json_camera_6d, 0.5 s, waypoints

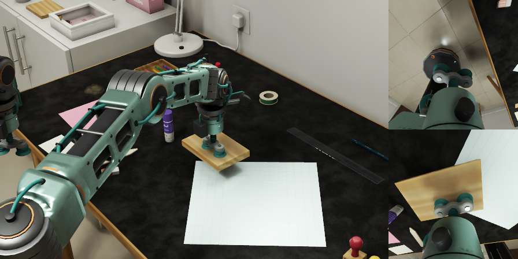R 49 51 1603, 6 84 54, 60 41 -69, 0. L -387 47 1381, 6 84 54, 99 3 -15, 40. Camera 970, -6 -84 -54
{"right": {"position": [0.049, 0.051, 1.603], "rotation": [0.802, -0.359, 0.478, 0.595, 0.405, -0.694], "gripper": 0.000}, "left": {"position": [-0.387, 0.047, 1.381], "rotation": [0.147, -0.543, 0.827, 0.988, 0.033, -0.153], "gripper": 0.040}}

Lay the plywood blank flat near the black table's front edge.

{"right": {"position": [-0.098, 0.112, 1.521], "rotation": [0.802, -0.358, 0.478, 0.595, 0.404, -0.695], "gripper": 0.000}, "left": {"position": [-0.388, 0.047, 1.381], "rotation": [0.146, -0.543, 0.827, 0.988, 0.032, -0.154], "gripper": 0.040}}
